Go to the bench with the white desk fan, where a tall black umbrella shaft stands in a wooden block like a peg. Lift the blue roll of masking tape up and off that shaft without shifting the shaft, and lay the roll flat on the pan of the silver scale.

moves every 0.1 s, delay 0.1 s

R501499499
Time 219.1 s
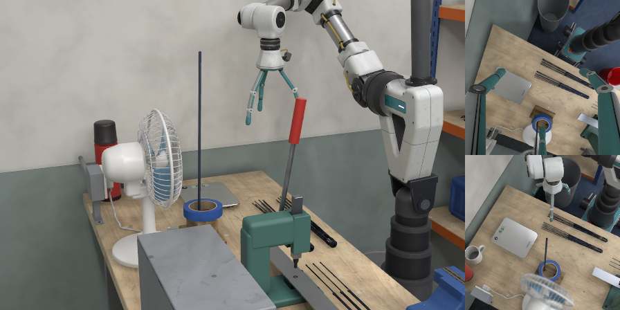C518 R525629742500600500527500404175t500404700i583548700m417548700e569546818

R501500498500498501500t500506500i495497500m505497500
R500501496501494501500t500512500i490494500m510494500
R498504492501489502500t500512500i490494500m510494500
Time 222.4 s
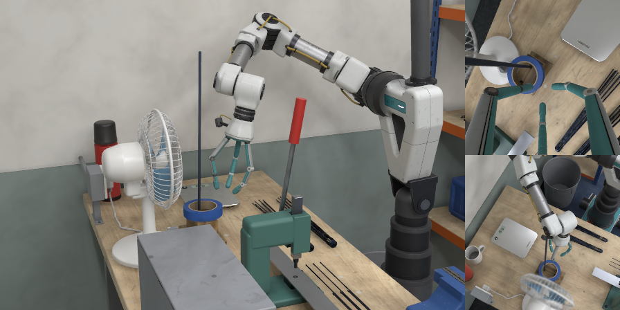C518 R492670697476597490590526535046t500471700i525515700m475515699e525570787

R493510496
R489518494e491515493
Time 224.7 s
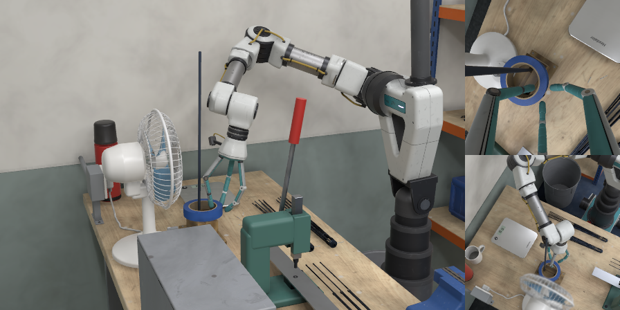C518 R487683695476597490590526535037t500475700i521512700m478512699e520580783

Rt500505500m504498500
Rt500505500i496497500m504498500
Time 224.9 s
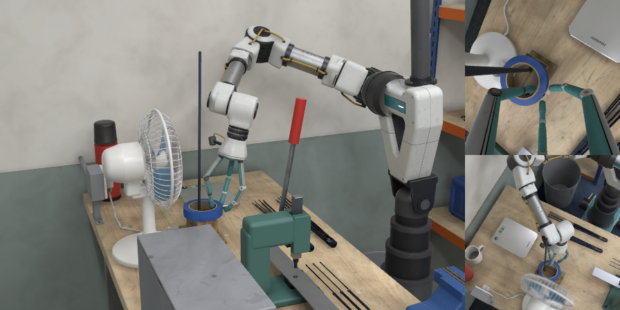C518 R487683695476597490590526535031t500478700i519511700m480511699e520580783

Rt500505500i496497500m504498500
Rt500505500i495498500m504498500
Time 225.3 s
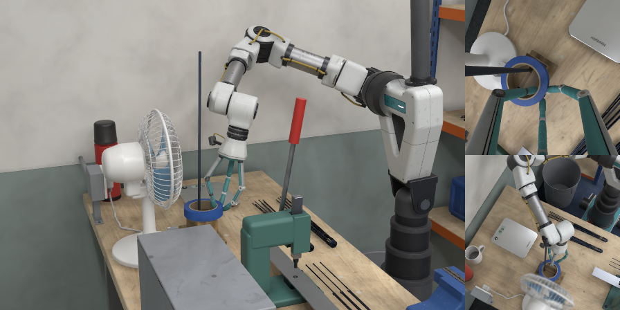C518 R487683695476597490590526535021t500484700i514509700m485509699e520580783

Rt500499499m500499500
Rt500506498i494496497m504497498
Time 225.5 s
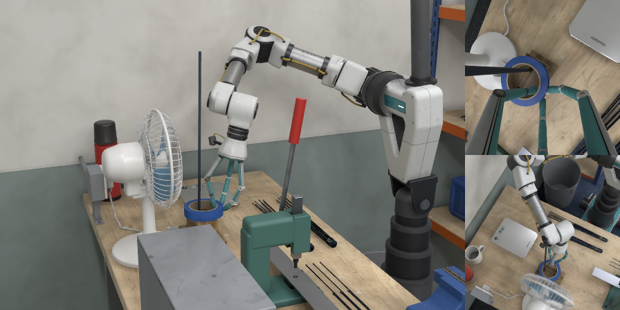C518 R487683695476597490590526535020t500483700i514509700m486508700e520580783

Rt500511498i489493496m508495497
hold
Ri492493497m508494497
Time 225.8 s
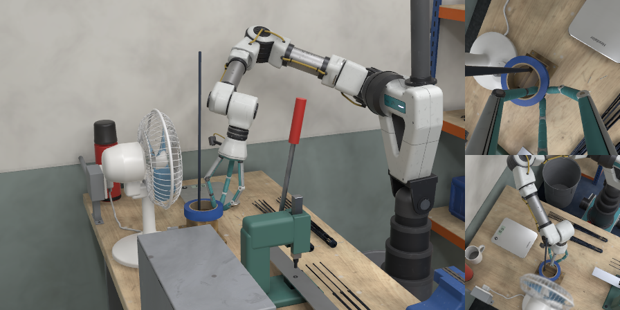C518 R487683695476597490590526535017t500485699i512508699m487508699e520580783

Rt500509497i494492497m507494497
hold
Ri494491497
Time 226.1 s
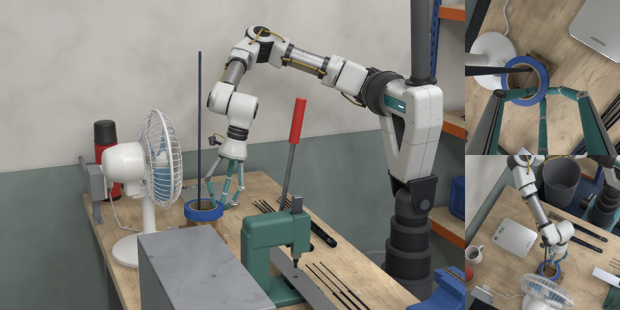C518 R487683695476597490590526535016t500485700i510508699m488508699e520580783

hold
Rt500510497i493491497m506493497
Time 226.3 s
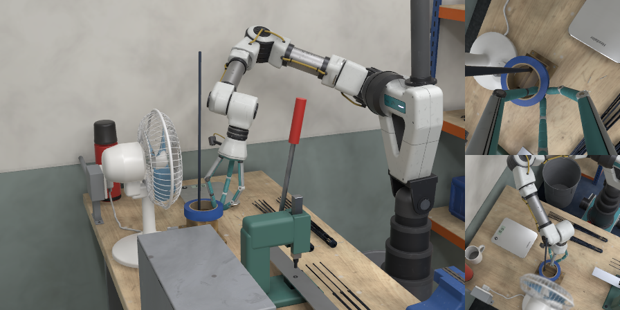C518 R487683695476597490590526535016t500485700i511508699m488508699e520580783

R501498500m507493497
R502493501t500511496i493490497m507492497
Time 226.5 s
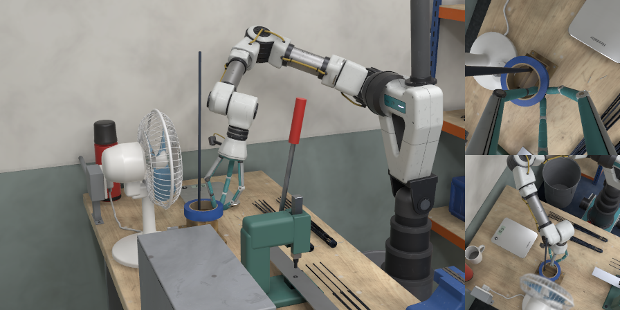C518 R487683695476597490590526535016t500485700i511508699m488508698e520580783

R502487503
R503481508
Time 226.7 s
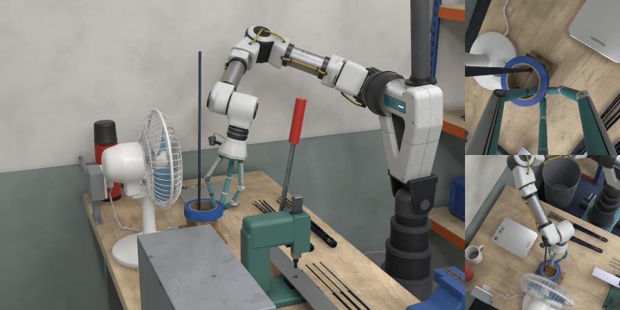C518 R487683695476597490590526535016t500485700i511508699m488508698e520580783

R504476513i492490496
R504467516t500512496m508491496e511491523
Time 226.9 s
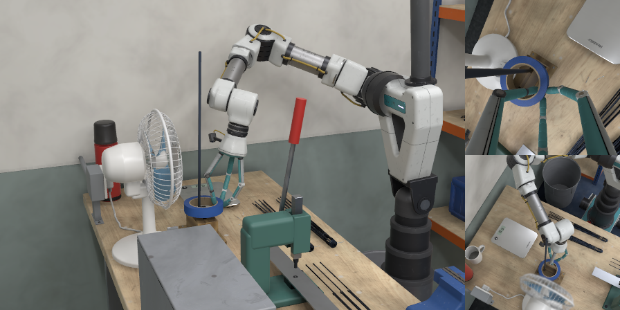C518 R487680696476597490590526535015t500485699i511508699m489508698e521578785

R503457516i491489495e513489525
R503446511500500501500e514486521
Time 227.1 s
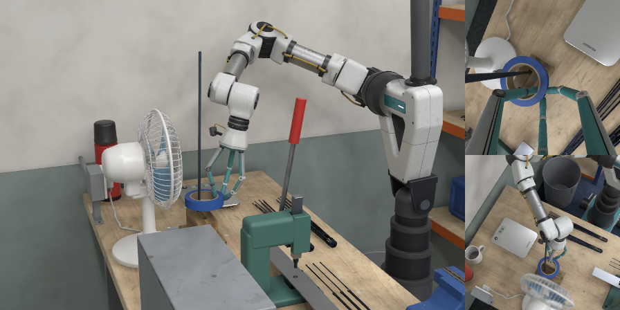C518 R488677698476597490590526535015t500485699i511508699m489508698e523576788

R504438506500500502500
R504433501499500503500
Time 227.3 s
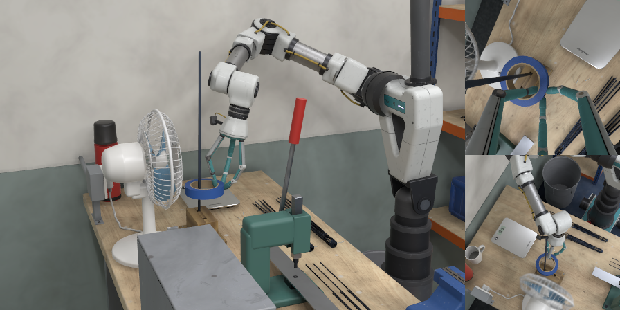C518 R488667702475596490590526535015t500484699i511507699m489507698e525574792

R504431500498500504500e517477511
R504431500498500505500t500513496i492489496m507491497e517479511
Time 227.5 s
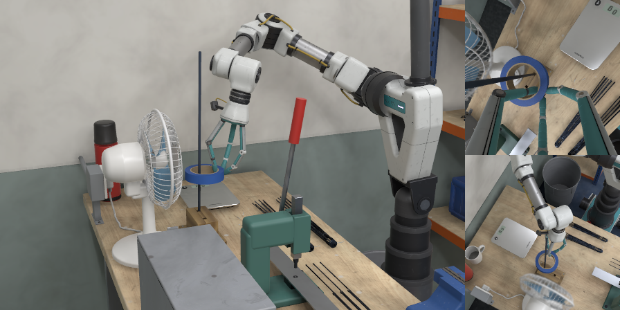C518 R488659702474596490589528535015t500484699i510507699m489507698e528570794

R503432501498500506500e517480511
R503433500498500507500e518479509
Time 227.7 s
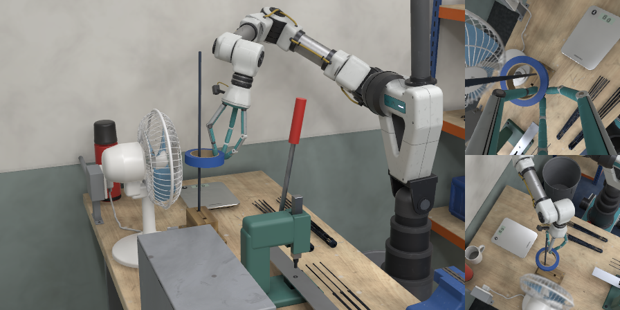C518 R489644702471595488589531535015t500484699i510507699m488507698e531565796

R504433500497500508500e518481509
R504433500497500508500i493488496e518482508
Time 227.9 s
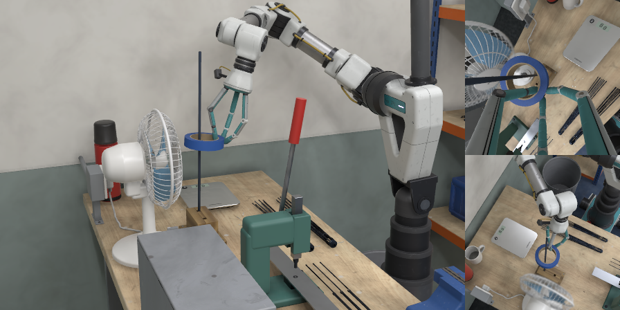C518 R488632702468594487587535534015t500484699i510507699m488507699e534562797

R504434501497500508500e518482507
R504433500497500507500e517482505
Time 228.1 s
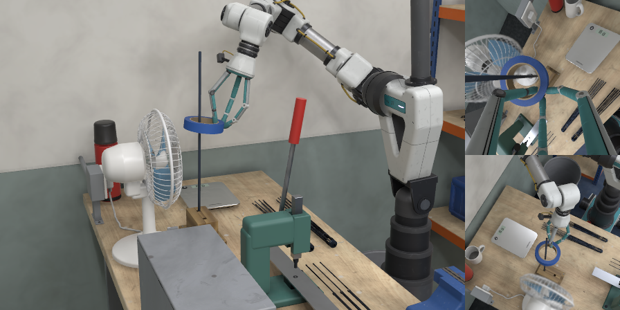C518 R489621702463592486585539534015t500484699i510507699m489507699e538558798

R504433500497500507500e517482503
R504433500497500507500e516483501
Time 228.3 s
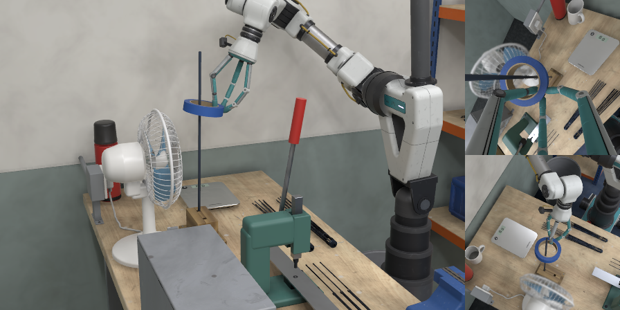C518 R489610703459590484584544533015t500484699i511507699m489507699e541555799

R503434500498500507500e516483499
R503433500498500506500i494488497m506490497e515483496
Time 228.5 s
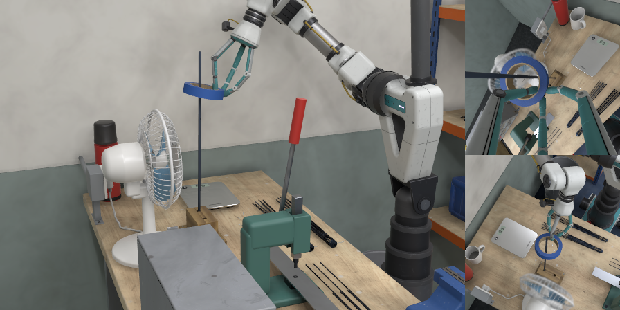C518 R489601702457589483582546532015t500484699i511507699m489507699e544551799

R503432500498500505500e514483493
R503431500499500504500e514482490
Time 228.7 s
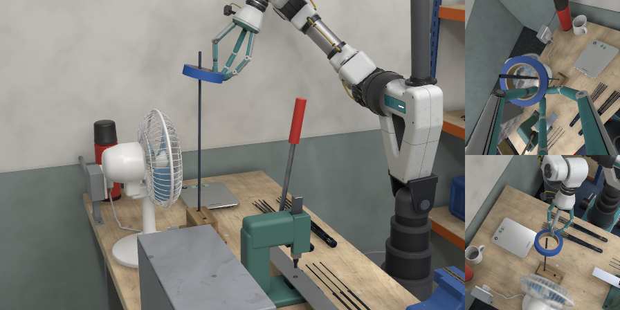C518 R489587703453586481580551532015t500484699i511507699m489507699e546548798

R503432504499500504500e513483489
R503440518e513489499
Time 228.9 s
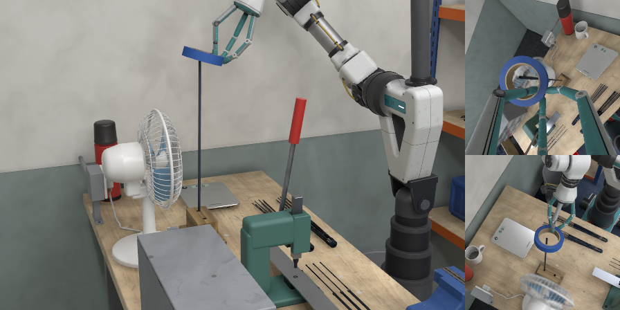C518 R489575703451585480579553531015t500484700i511507699m489507699e549545796

R502451535e512497513
R501471553i494489496m505490497e511508531
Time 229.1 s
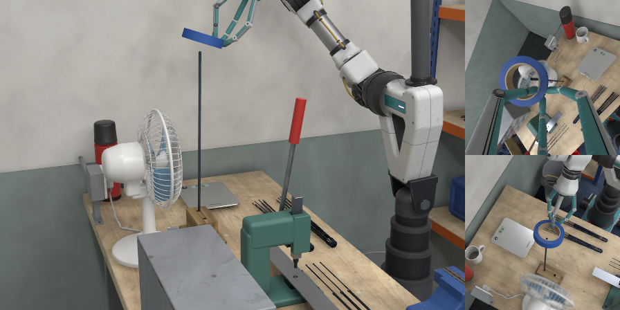C518 R489564704450584480578554531015t500484700i511507699m489507699e551542794

R500490562e510517543
R499513563e508527551
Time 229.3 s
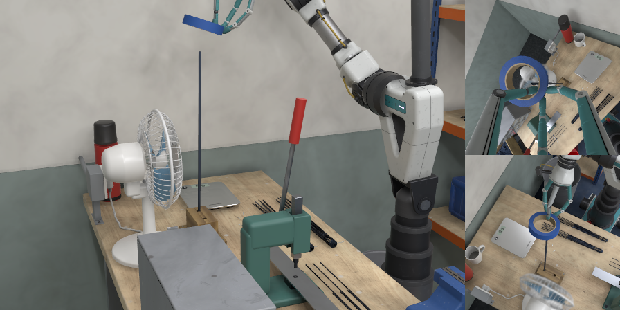C518 R489557712449584480578555531015t500484700i511507699m489507699e553542798

R499529557e507534552
R500544547e505539550
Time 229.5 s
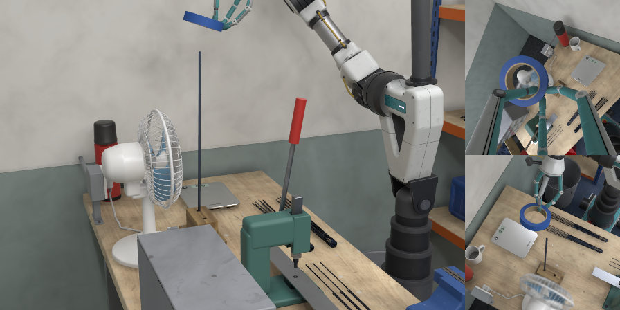C518 R489557721449584480578555531015t500484700i511507699m489507699e555546807

R501553536e504542546
R501560527e503543541
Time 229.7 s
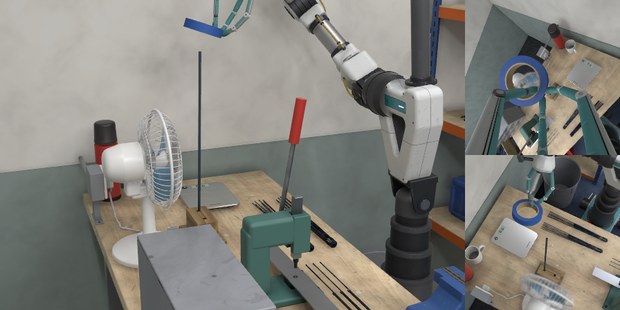C518 R488565733449583480578555531015t500484700i511507699m489507699e556552816

R502564520e503543537
R501566517e503544534
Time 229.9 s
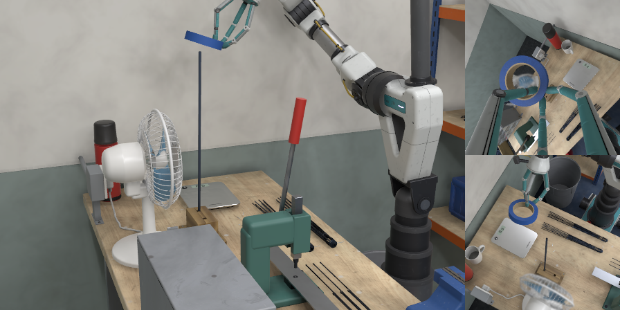C518 R488573738449583480578555531015t500484700i511507699m489507699e557559823

R502566516
R502566516
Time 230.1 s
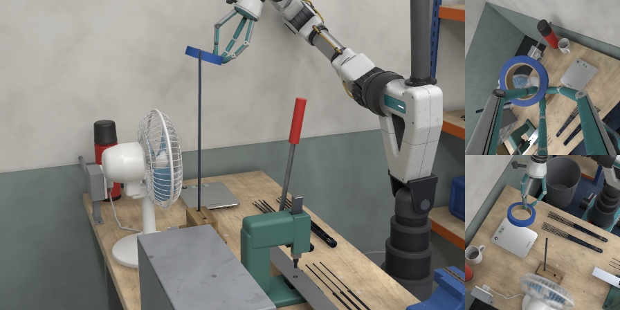C518 R488587742449583480577555531015t500484700i511507699m489507699e558566828

R502566516500500499500
R501565516501500498500
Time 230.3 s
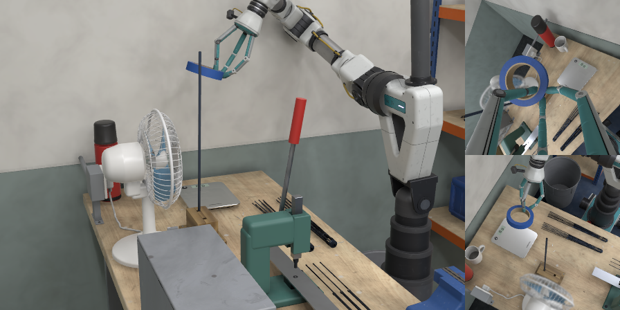C518 R488599745449583480578555531015t500484700i511507699m489507699e559573833

R501499501500500500500
hold
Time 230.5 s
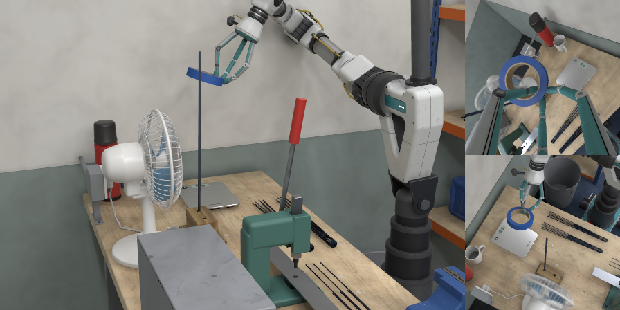C518 R488601745449583480577555531015t500484700i511507699m488506699e559574834

hold
hold
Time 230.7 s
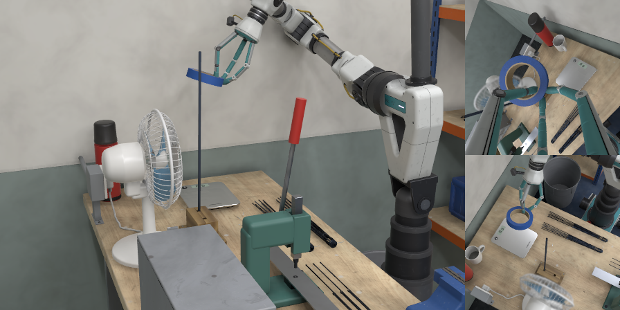C518 R488601745449584480578555531015t500484700i511507699m488506699e559574834

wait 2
R501498501 B500501500
R500498503 B500503500
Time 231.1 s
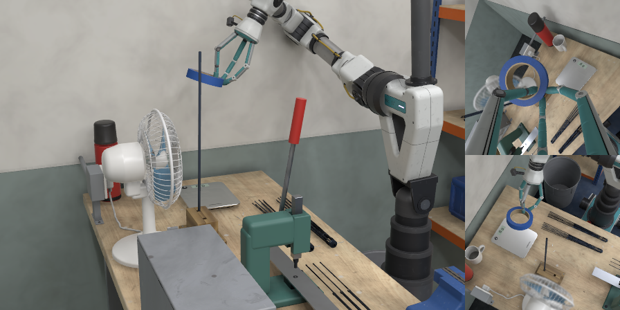C518 R488602745449584480578555531015t500484700i511507699m488506699e559574834

R500498505 B500506500
R499498506 B500508500
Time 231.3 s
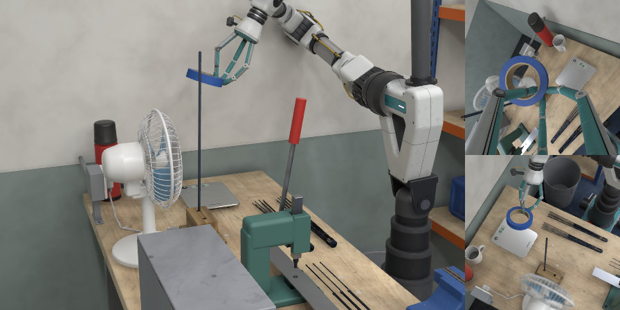C518 R488602746449584480578555531015t500484700i511507699m488506699e559575834

R499498508 B499510500
R498498510 B499511500
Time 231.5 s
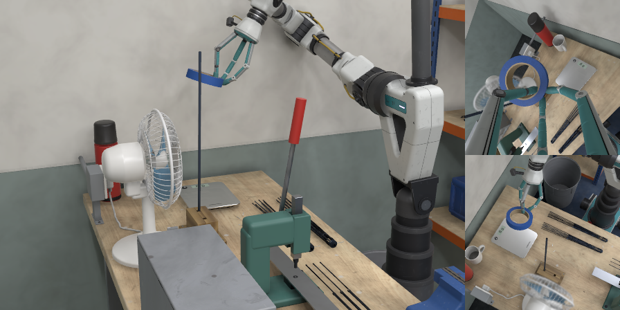C518 R488602746449584480578555531015t500484700i511507699m488506699e560575833

R497498513 B499513500
R496498515 B500514500
